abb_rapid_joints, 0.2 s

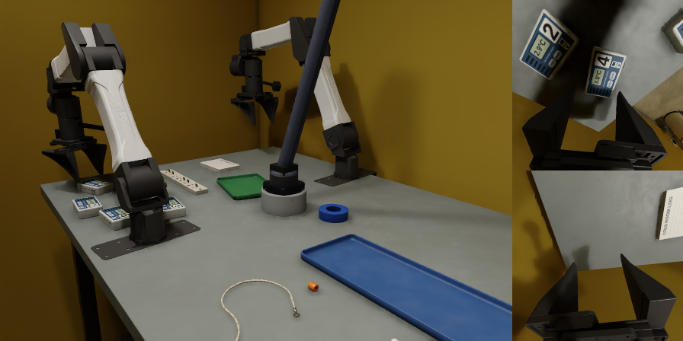R joints 0 27 73 83 89 2, 397 -295 117, -4 1 -100, 3 100 1, 75. L joints 2 35 77 69 89 22, 433 269 41, -2 -1 -100, -34 94 0, 70. Camera -649 635 346, 73 -63 -27, -65 -76 -1
T_ROB_R: MoveAbsJ [0.3,26.7,72.7,82.7,89.4,1.7], vmax, fine, tool0;
T_ROB_R: g_MoveTo 75.0;
T_ROB_L: MoveAbsJ [2.0,35.0,77.2,69.2,89.5,21.7], vmax, fine, tool0;
T_ROB_L: g_MoveTo 70.0;

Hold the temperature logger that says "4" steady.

T_ROB_L: MoveAbsJ [1.6,35.0,79.7,66.6,89.3,20.1], vmax, fine, tool0;
